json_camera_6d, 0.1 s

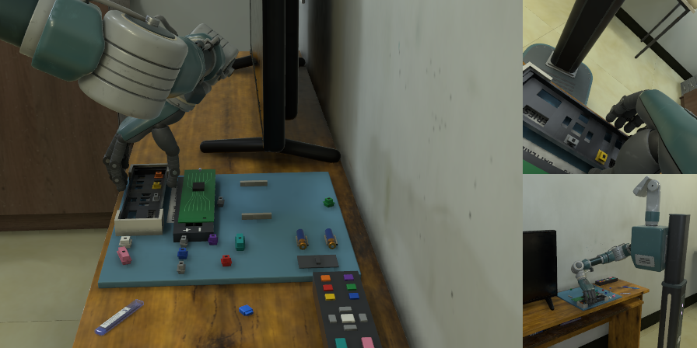R -180 10 1208, 2 92 40, -100 4 -4, 63, tips 15 8 124, 21 86 125, 4 85 125, -12 86 122, -28 84 109. Base. Camera 516, -1 -92 -39
{"arm": {"position": [-0.180, 0.010, 1.208], "rotation": [0.053, 0.395, -0.917, -0.998, 0.036, -0.042], "gripper": 0.063, "thumb": [0.015, 0.008, 0.124], "index": [0.021, 0.086, 0.125], "middle": [0.004, 0.085, 0.125], "ring": [-0.012, 0.086, 0.122], "little": [-0.028, 0.084, 0.109]}, "base": [0.000, 0.000, 0.000]}

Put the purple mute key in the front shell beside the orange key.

{"arm": {"position": [-0.180, 0.010, 1.207], "rotation": [0.053, 0.394, -0.917, -0.998, 0.037, -0.042], "gripper": 0.066, "thumb": [0.015, 0.006, 0.124], "index": [0.021, 0.088, 0.125], "middle": [0.004, 0.087, 0.125], "ring": [-0.012, 0.088, 0.122], "little": [-0.028, 0.089, 0.109]}, "base": [0.000, 0.000, 0.000]}
